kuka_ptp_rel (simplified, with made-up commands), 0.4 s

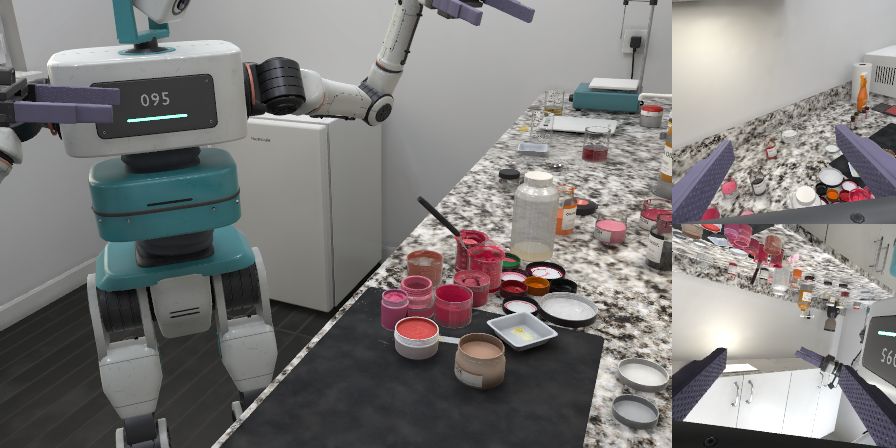R joints 33 30 11 139 -68 81 -8, 292 -71 326, 8 99 -12, -100 7 -2, 128. L joints 123 128 -52 111 -77 82 -3, 235 614 409, 95 20 -25, 21 -98 3, 115. Torso joints 371. Camera 1251 -31 508, -88 28 -39, 31 95 -3

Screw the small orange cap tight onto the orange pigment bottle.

R: PTP_REL {A1 0.39, A2 0.08, A3 -0.14, A4 -0.10, A5 0.01, A6 -0.06, A7 0.25}
L: PTP_REL {A1 -8.41, A2 -4.12, A3 -4.61, A4 2.05, A5 -4.06, A6 1.27, A7 14.06}
L: GRIP(77.3)
SET_torso({t1 -1.4})
